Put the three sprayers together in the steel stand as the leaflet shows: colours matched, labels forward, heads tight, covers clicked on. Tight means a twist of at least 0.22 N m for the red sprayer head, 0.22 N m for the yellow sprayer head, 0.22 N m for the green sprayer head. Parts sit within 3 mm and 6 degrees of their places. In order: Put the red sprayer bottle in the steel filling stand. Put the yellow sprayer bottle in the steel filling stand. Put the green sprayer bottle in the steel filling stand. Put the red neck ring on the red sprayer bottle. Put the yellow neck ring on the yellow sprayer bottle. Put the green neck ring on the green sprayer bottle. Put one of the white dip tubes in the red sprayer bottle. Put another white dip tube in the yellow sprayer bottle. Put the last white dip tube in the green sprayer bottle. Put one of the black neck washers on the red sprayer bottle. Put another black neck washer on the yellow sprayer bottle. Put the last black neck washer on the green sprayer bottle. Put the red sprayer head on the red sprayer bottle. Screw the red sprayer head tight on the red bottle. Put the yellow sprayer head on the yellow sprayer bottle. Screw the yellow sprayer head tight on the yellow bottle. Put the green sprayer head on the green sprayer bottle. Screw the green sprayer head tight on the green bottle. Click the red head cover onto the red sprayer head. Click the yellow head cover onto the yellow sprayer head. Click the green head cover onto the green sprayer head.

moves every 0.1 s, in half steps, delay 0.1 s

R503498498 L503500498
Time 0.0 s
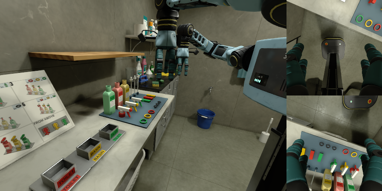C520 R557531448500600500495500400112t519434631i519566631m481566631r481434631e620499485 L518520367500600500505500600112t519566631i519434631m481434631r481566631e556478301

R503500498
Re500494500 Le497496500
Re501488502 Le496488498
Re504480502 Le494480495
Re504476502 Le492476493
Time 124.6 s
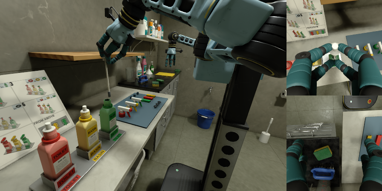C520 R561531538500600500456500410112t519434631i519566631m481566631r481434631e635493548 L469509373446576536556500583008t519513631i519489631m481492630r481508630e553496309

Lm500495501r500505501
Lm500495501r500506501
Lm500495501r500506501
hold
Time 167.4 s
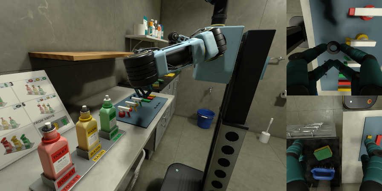C520 R561531539500600500456500410112t519434631i519566631m481566631r481434631e635493548 L502561425500600501408499540021t519517630i519480631m481493630r481504629e500514348

L420436397
L418434399
L421434399
L420438397
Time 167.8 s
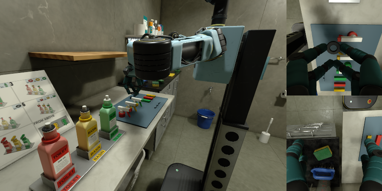C520 R561531539500600500456500410112t519434631i519566631m481566631r481434631e635493548 L489551408500600501408500540021t519517630i519480631m481493630r481504629e507505334

L419444396
L424456402
L433474415
L451488437
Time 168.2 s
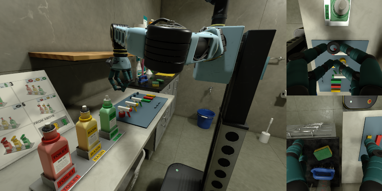C520 R561531538500600500456500410112t519434631i519566631m481566631r481434631e635493548 L475542392500600501408500540021t519517630i519480631m481493630r481504629e513500327

L473496463
hold
hold
L502500499
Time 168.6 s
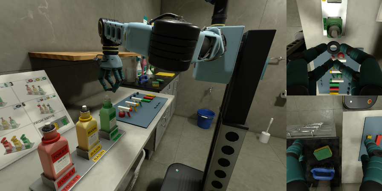C520 R561531538500600500456500410112t519434631i519566631m481566631r481434631e635493548 L469540384500600501409500540021t519517630i519480631m481493630r481504629e515498325

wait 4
L503500500
hold
hold
L503498500
hold
hold
L494508482
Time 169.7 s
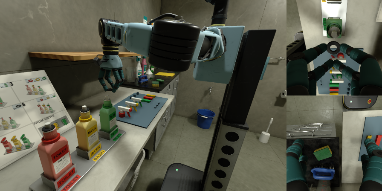C520 R561531538500600500456500410112t519434631i519566631m481566631r481434631e635493548 L469540384500600500408500540021t519517630i519480631m481493630r481504629e515498325

L486516468
L485524466
L491528477
L497532490
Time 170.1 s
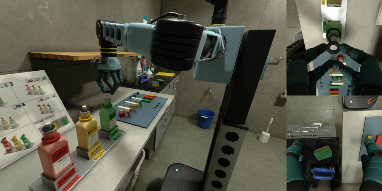C520 R561531539500600500456500410112t519434631i519566631m481566631r481434631e635493548 L467542381500600500408500540021t519517630i519480631m481493630r481504629e517498323

L502532496
L503524498
hold
L502502499
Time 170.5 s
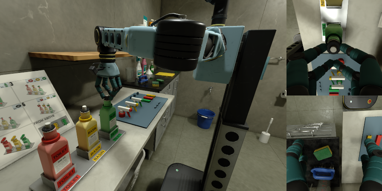C520 R561531538500600500456500410112t519434631i519566631m481566631r481434631e635493548 L467547380500600500408500540021t519517630i519480631m481493630r481504629e518498323

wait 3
Lt500494498i500509497m500507497r500494497
Lt500498499i500503499m500503499r500498499
Lt500501500i500499500m500499500r500501500
Lt500503500i500497500m500497500r500503500
Lt500505500i500495500m500495500r500505500
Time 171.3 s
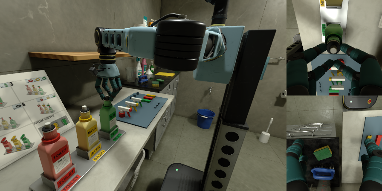C520 R561531538500600500456500410112t519434631i519566631m481566631r481434631e635493548 L467548380500600500408500540024t519518631i519478631m481492630r481506629e518498323

Lt500510500i500490500m500485500r500517501
Lt500506500i500494500m500485501r500517502
Li500499500
Li500503501r500508501
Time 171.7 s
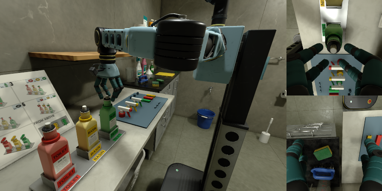C520 R561531538500600500456500410112t519434631i519566631m481566631r481434631e635493548 L467548380500600500408500540039t519526631i519471631m481479631r481520630e518498323

Li500503500m500497500
Li500502500
Lm500499500
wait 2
L502474499t500498500i500504499m500503499r500496499
L502450503500504500500t500490498i500516496m500516496r500484496
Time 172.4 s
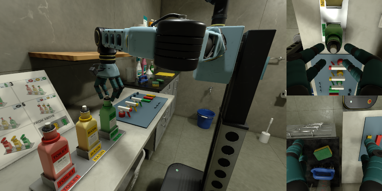C520 R561531538500600500456500410112t519434631i519566631m481566631r481434631e635493548 L467548380500600500408500540036t519526631i519474631m481475631r481525631e518498323

L506440525500526500500t500497500i500506499m500505499r500494499
L511448552500552500500t500488497i500518494m500518494r500482494
L512472573500574500500t500503501i500494502m500493502r500507502
L513498582500586500500e453516547
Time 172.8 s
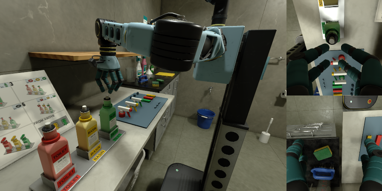C520 R561531538500600500456500410112t519434631i519566631m481566631r481434631e635493548 L467540383500600500414500550019t519520630i519484629m481485629r481515629e515499325

L513526579500590500500e461514541
L513548572500592500500t500503501e467520539
L514562567500594500500e472522536
L512570563501594502500e474532539
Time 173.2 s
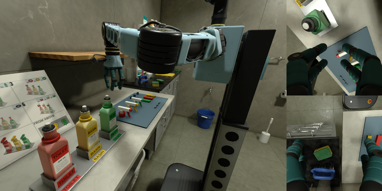C520 R561531539500600500456500410112t519434631i519566631m481566631r481434631e635493548 L469542396500600500448500585029t519523631i519478631m481478631r481522631e508501332

L512574563501594502500e475532541
L512576563501592502500
L511578566501592502500
L510578565500586500500
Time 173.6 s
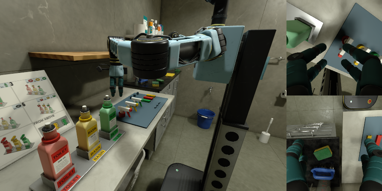C520 R561531539500600500456500410112t519434631i519566631m481566631r481434631e635493548 L470554406500600499498501600030t519523631i519477631m481477631r481523631e504506338

L511572559501566502500
L509564550503540500500
L508544531503520500500
L505522516
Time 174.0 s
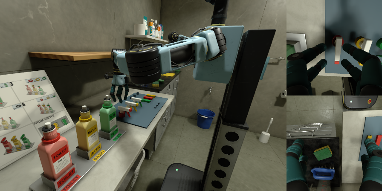C520 R561531539500600500456500410112t519434631i519566631m481566631r481434631e635493548 L472566416500600499538501593030t519523631i519477631m481477631r481523631e501512346

hold
hold
hold
hold
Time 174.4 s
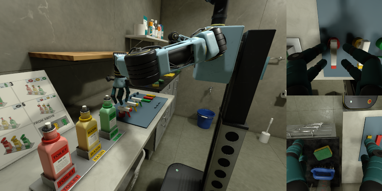C520 R561531539500600500456500410112t519434631i519566631m481566631r481434631e635493548 L472569419500600500541500591030t519523631i519477631m481477631r481523631e500513347

hold
hold
L500498497
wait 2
L504522495500498500500
L507546492
L507558492
L507554492
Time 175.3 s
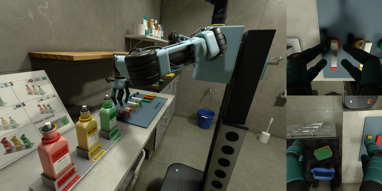C520 R561531539500600500456500410112t519434631i519566631m481566631r481434631e635493548 L472572418500600500540500591030t519523631i519477631m481477631r481523631e501514347

L505536496
hold
hold
hold
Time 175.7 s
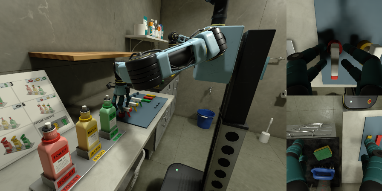C520 R561531539500600500456500410112t519434631i519566631m481566631r481434631e635493548 L473579418500600500540500592030t519523631i519477631m481477631r481523631e502516347

hold
Lt500495500i500505500m500504500r500495500
hold
Lt500495500i500505500m500504500r500495500
Lt500495500i500505500m500504500r500495500
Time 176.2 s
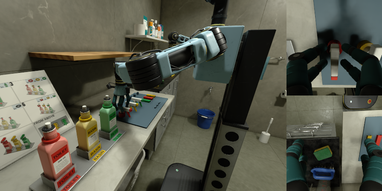C520 R561531539500600500456500410112t519434631i519566631m481566631r481434631e635493548 L473579418500600500540500592024t519520631i519480631m481479631r481520631e502516347

Lt500495500i500505500m500504500r500495500
Lt500495500i500505500m500504500r500495500
Lt500495500i500505500m500504500r500495500
Lt500501500i500500499m500504500r500497500
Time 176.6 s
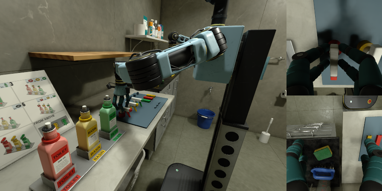C520 R561531539500600500456500410112t519434631i519566631m481566631r481434631e635493548 L473579418500600500540500592014t519515631i519485631m481483631r481515631e502516347

Lt500498499i500504499m500502500r500497499
Lt500494497i500510496m500508497r500491496
Lt500489496i500516494m500513494r500485493
Lt500488496i500517493m500516493r500483493
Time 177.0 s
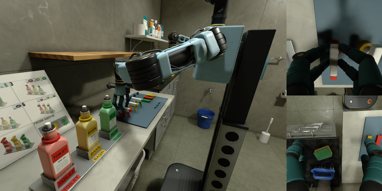C520 R561531539500600500456500410112t519434631i519566631m481566631r481434631e635493548 L473579418500600500540500592013t519514631i519485631m481485631r481514631e502516347

L502484499t500489496r500484493
L502458499
L500424497
L502392496
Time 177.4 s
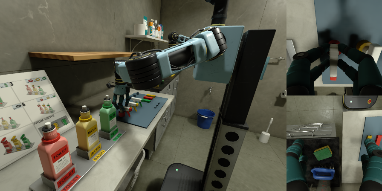C520 R561531539500600500456500410112t519434631i519566631m481566631r481434631e635493548 L473577418500600500540500592011t519513631i519486631m481485631r481512631e502516347

L498374484500496500500
L493370463500490500500
L486376441499484498500
L480382423499480498500
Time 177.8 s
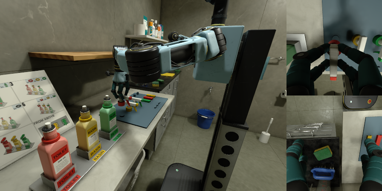C520 R561531539500600500456500410112t519434631i519566631m481566631r481434631e635493548 L473559416499600501538500592011t519513631i519486631m481485631r481512631e501510344

L478386412499476498500
L477388408499474498500
L476400399499474498500
L473418388499474498500
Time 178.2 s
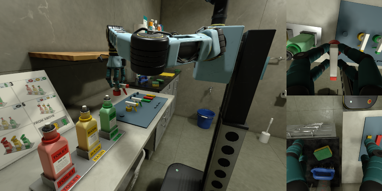C520 R561531538500600500456500410112t519434631i519566631m481566631r481434631e635493548 L469540403500600501527500596011t519513631i519486631m481485631r481512631e504503337

L469442376499474498500
L466466366500474500500
L466486362498474501500
L466496359498474501500
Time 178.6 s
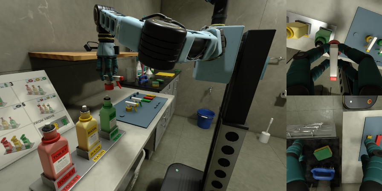C520 R561531539500600500456500410112t519434631i519566631m481566631r481434631e635493548 L464529385500600501513499599011t519513631i519486631m481485631r481512631e511498328

L464500360497474500500
L464500360498476501500
L464500360498476501500
L463500358498476501500
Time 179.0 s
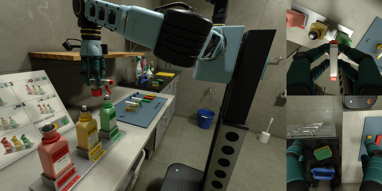C520 R561531538500600500456500410112t519434631i519566631m481566631r481434631e635493548 L458529362500600501498499600011t519513631i519486631m481485631r481512631e519495321

L463500358498474501500
L464502360498474501500
L468502372498478501500
L473502388498480501500
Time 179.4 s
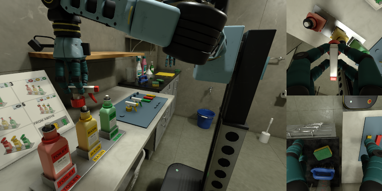C520 R561531538500600500456500410112t519434631i519566631m481566631r481434631e635493548 L452529339500600501484499599011t519513631i519486631m481485631r481512631e523494319

L481500420498486501500
L491500454
hold
L501498494
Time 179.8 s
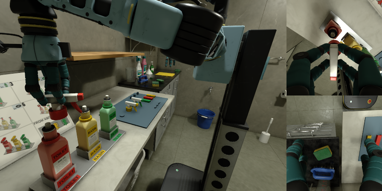C520 R561531538500600500456500410112t519434631i519566631m481566631r481434631e635493548 L448529324500600501476499597011t519513631i519486631m481485631r481512631e522494320

hold
hold
L480506497496500501500
L464516494494500502500
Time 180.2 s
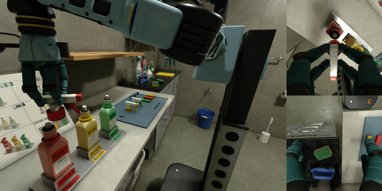C520 R561531538500600500456500410112t519434631i519566631m481566631r481434631e635493548 L447529323500600501475499597011t519513631i519486631m481485631r481512631e522494320

L462530496
L473538497
L489536498
L499530498
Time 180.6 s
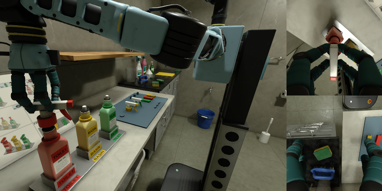C520 R560531538500600500456500410112t519434631i519566631m481566631r481434631e635493548 L442534323500600498475502597011t519513631i519486631m481485631r481512631e517496323

L504524499
L504522499
hold
hold
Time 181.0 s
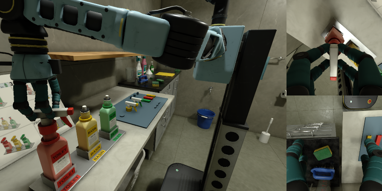C520 R561531538500600500456500410112t519434631i519566631m481566631r481434631e635493548 L442539322499600498475502597011t519513631i519486631m481486631r481512631e517497323

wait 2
L502504499
hold
L500504500500506500500
L500502500500518500500
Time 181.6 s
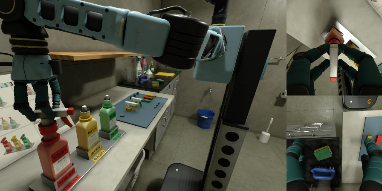C520 R561531539500600500456500410112t519434631i519566631m481566631r481434631e635493548 L442539322499600498475502597011t519513631i519486631m481486631r481512631e518497323

L502500499500538500500
L502500499500560500500
L502500499500578500500
L503500500500588500500
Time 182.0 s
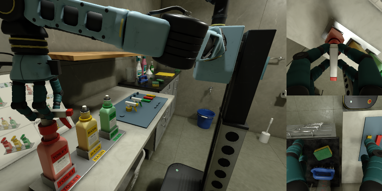C520 R561531538500600500456500410112t519434631i519566631m481566631r481434631e635493548 L441539322499600498492502600011t519513631i519486631m481486630r481512631e518497323

L503500500500576500500
L503500500500550500500
hold
L502500499
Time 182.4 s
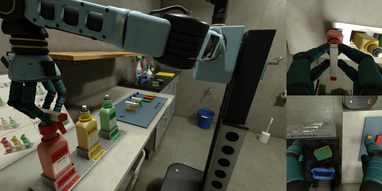C520 R561531538500600500456500410112t519434631i519566631m481566631r481434631e635493548 L442539323498600499533502594011t519513631i519486631m481486630r481512631e518497323

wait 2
Lt500493497i500513494m500512495r500489495
Lt500498499i500505498m500504498r500496498
Lt500501500i500499500m500499500r500501500
Lt500503500i500497500m500497500r500503500
Lt500505500i500495500m500495500r500505500
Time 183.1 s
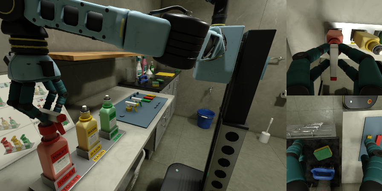C520 R561531538500600500456500410112t519434631i519566631m481566631r481434631e635493548 L442539323498600499537502593014t519514631i519485631m481484630r481514631e518497323

Lt500506500i500495500m500494500r500506500
Lt500504500m500497500
Li500498500
L503494500500498500500r500501500
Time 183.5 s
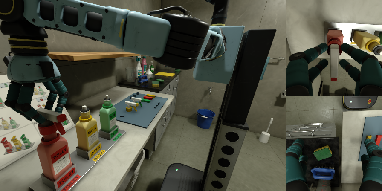C520 R561531538500600500456500410112t519434631i519566631m481566631r481434631e635493548 L441539322498600499537502593024t519520631i519480631m481480631r481520631e518497322

L503474500502486499500
L503456500503470498500
L503458500503436498500
L503472500502404499500
